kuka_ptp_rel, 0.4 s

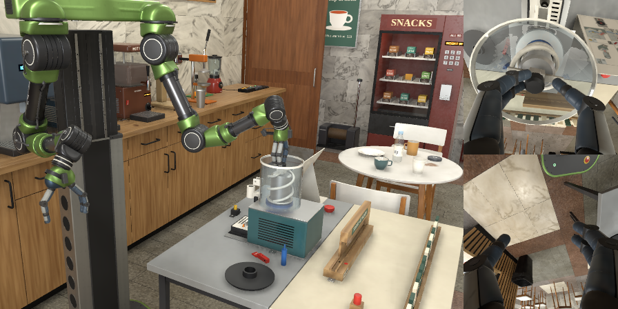R joints -3 -36 143 -41 -98 -91, 263 -286 1033, 18 0 -98, 3 100 1, 100, tips 0 -59 145, 12 58 147, -12 58 146. L joints 28 19 103 -39 -105 -116, 483 505 1094, 6 -1 -100, -28 96 -3, 37, tips 0 27 145, 12 -23 146, -12 -32 148. Torso joints 773. Base. Camera 1527 -828 1623, -67 68 -29, 70 71 3

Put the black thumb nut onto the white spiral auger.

R: PTP_REL {A1 0.32, A2 -0.10, A3 0.05, A4 0.11, A5 0.25, A6 -0.17}
R: GRIP(100.0)
L: PTP_REL {A1 -0.33, A2 0.33, A3 -0.34, A4 -0.28, A5 -0.45, A6 -0.73}
L: GRIP(37.5)
L: SET_thumb({thumb_x 0.0, thumb_y 1.9, thumb_z 0.0})
L: SET_index({index_x 0.0, index_y -3.0, index_z 0.1})
L: SET_middle({middle_x 0.0, middle_y 0.4, middle_z -0.3})
SET_base({forward 1.1, left 0.4, turn_left -0.05})
